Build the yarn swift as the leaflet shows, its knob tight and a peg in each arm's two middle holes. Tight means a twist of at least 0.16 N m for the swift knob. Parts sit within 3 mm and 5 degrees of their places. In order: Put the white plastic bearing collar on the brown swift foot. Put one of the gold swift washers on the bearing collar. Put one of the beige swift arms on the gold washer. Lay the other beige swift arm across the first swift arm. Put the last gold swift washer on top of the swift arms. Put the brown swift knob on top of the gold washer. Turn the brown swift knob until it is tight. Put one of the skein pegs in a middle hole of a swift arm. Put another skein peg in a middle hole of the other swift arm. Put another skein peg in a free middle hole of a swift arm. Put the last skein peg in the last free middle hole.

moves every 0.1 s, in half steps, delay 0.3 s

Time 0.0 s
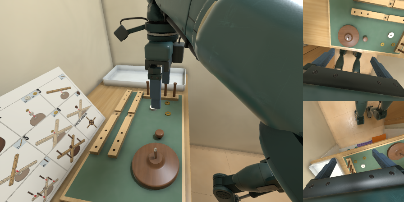C535 R566548391501600501474501403110e633495424 L504549330500600500526500597110e525512260

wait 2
R500498504500502500500
R502498512498506502500
R503498518496510504500
R503498524496512504500e522514507
R505496532496514506500e528516507
R507496536494516506500e532524511
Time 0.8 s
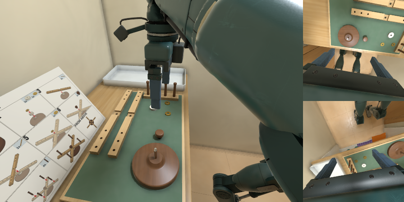C535 R566548392500600500472500404110e634496425 L504549329500600500526500597110e525512260

R508500540490520506500e533532513
R508502542490522508500e535540515
R510506544488522508500e533546517
R510510542486522507500e529552519
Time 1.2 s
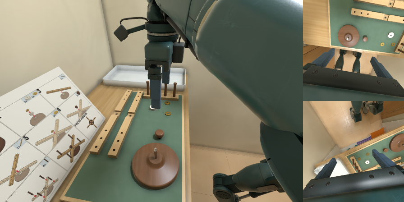C535 R568547399495600495461494408110e639500427 L504549329500600500526500597110e525511260

R508516540484522505500e523558519
R504522536484518505500e517564519
R499526532484516505500e511562518
R495532524482516503500e505566518
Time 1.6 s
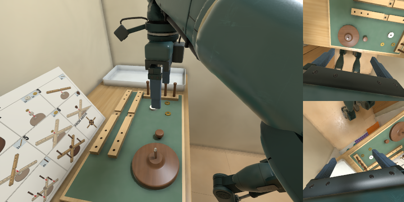C535 R569549408487598486447482417110e647511431 L504549330500600500526500597110e525511260

R487534515482512501500e491572520
R478536507482508501500e477568519
R472538499484504499500e467566519
R468536489486502497500e457562516
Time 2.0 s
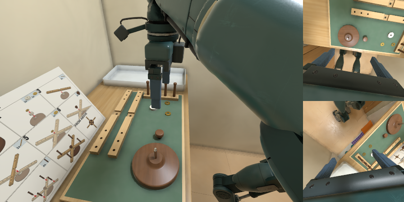C535 R569555414482595475438469428110e649525435 L504549330500600500526500597110e525512260

R461532482488498497500e446552512 Le500500502
R455530474492494494500e438544513
R451522468498492494500e428532509
R452520464502492492500e428518505
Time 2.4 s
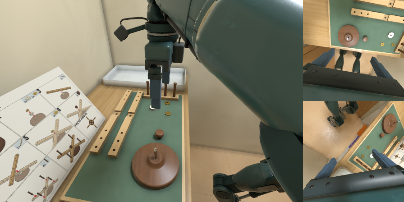C535 R562563413483592464436462434110e642540439 L504549330500600500526500597110e525512260

R454512464506490494500e428506501
R454506462510490494500e424498497
R456504464512490494500e430486495
R461500466514490493500e436478493
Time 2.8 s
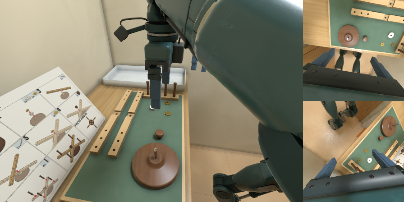C535 R551567406490592463438465430110e627547440 L504549330500600500526500597110e525512260

R465496469518492495500e438474491
R467492475520494497500e443470486 Le500500500
R471490479520494497500e447466484
R475490483520494497500e455464484
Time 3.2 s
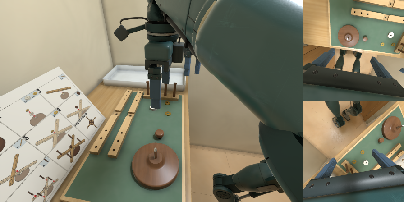C535 R543568399496595470442474423110e611544439 L504549330500600500526500597110e525512260

R479490487520496497500e465464485
R482490491518498499500e469470485
R486488495516498499500e475474487
R490490496512500499500e482476489
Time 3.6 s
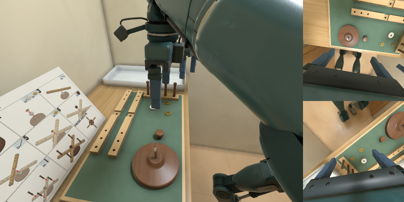C535 R537565394500599487445489417110e600537436 L504549329500600500526500597110e525512260

R492492498510500502500e490480492
R494496498e492490494
R498498498504500500500e494496496
Re498496498
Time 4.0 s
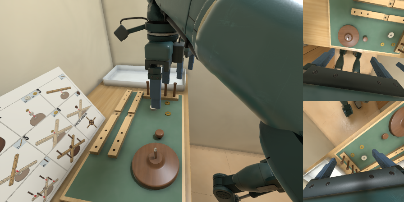C535 R534563393501600498446499416110e594531433 L504549330500600500526500597110e525511260

R500500500
hold
hold
B501499500
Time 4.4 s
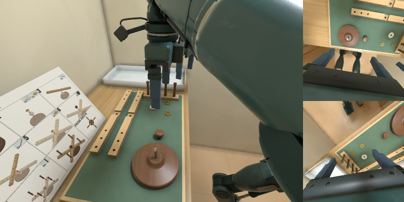C535 R533563393501600501446501416110e593529432 L504549329500600500526500597110e525512260

B504496501
B508490503
B513484505
B518479507
B522474508
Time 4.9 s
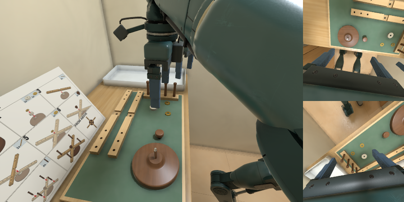C535 R532562394500600501446501416110e593529433 L503549330500600500526500597110e525512261

B524471509
B527468509
B529466510
B530465511
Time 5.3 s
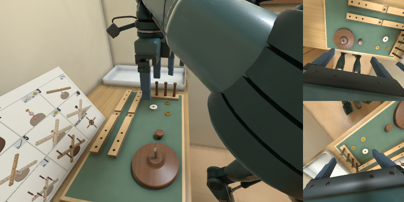C535 R525563404501600501448501415110e585529442 L497549340500600500524500597110e521512269

B530465511
B529466510
B526468509
B524471509
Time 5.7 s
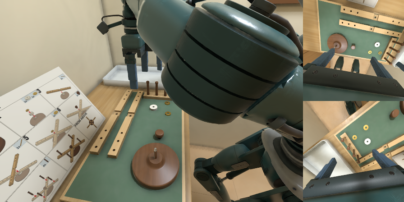C535 R513563418501600501451501413110e573529458 L487549353500600500521500598110e514512283

B521475508
B518480506
B513484505
B508490503
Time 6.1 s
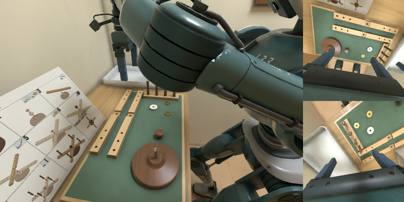C535 R504563430501600501453501412110e560529474 L479549365500600500518500598110e506512297

hold
hold
hold
hold
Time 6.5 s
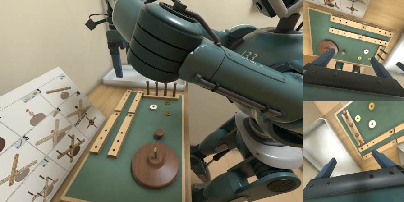C535 R497563437501600501454501411110e554529481 L474549371500600500517500599110e502512304

hold
hold
hold
L511520514500494500494
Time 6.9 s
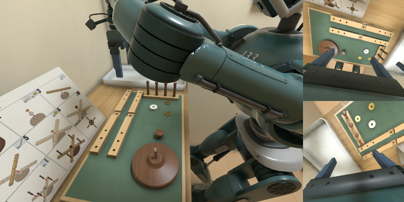C535 R498563437500600501454501411110e554529481 L475549371500600500517500599110e502512303

L523540527500488500485
L532558539500482500500
L538570546500478500486
L540574548500478500500
L542576550500478500490
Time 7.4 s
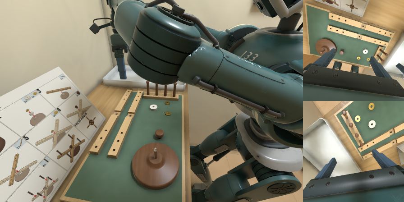C535 R498563437500600501454501411110e554529481 L477553373500600500512500599100e502513305

L542574550500476500500
L544576550500476500490
L544576550502476500500
L540578548502478500495
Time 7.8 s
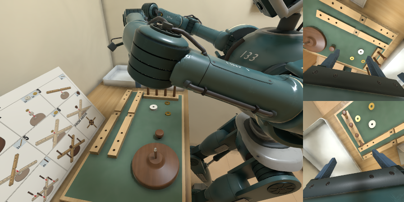C535 R498563437500600501454501411110e554529481 L485569384500600500496500600078e500519311

L532580541500480500500
L523582529500482500500
L515568517500486500500e503524520
L506550508502492500500e500516510
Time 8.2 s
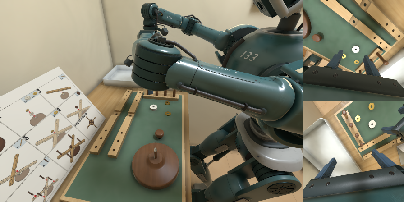C535 R498563437500600501454501411110e554529481 L494583394500600500480500598064e500526320

L502526502e498512500
hold
L498500500
hold
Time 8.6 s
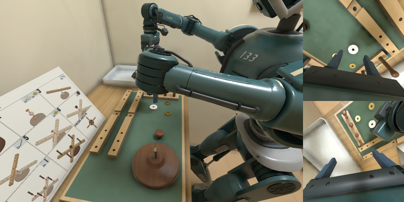C535 R498563437500600501454501411110e554529481 L498600399500600500468500595063e500532326

hold
hold
L502518500498500500494
L504538500498500500492
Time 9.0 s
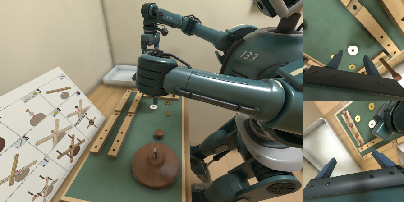C535 R498563437500600501454501411110e554529481 L498602399501600501468500595063e500533326

L504544500
L502542500
L502538500
L500534500
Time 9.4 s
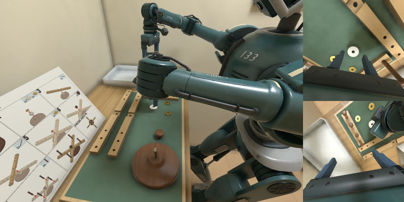C535 R498563437500600501454501411110e554529481 L499607399501600500468501595055e500535326

L500520500
hold
hold
L500500500500500500460
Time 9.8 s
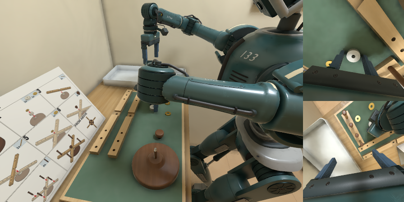C535 R498563437500600501454501411110e554529481 L499615399501600500468501595055e500539327

L498500500500500500460
L500500500500500500460
L500500500500500500460
L500500500500500500490
L500500500500500500490
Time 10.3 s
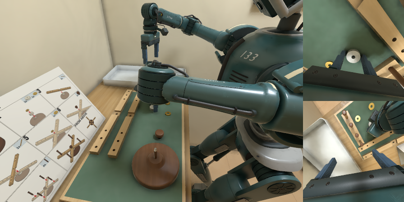C535 R498563437500600501454501411110e554529481 L499615399501600500468500595045e500540327

L500500500500500500490
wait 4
L500476496
L501452486
L500452454
L499466420
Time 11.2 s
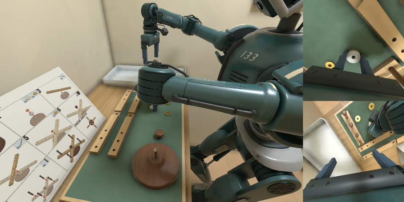C535 R498563437500600501454501411110e554529481 L499615399501600500468501595039e500540327

L500474404
L500474400
L502474402
L500474404e506476404
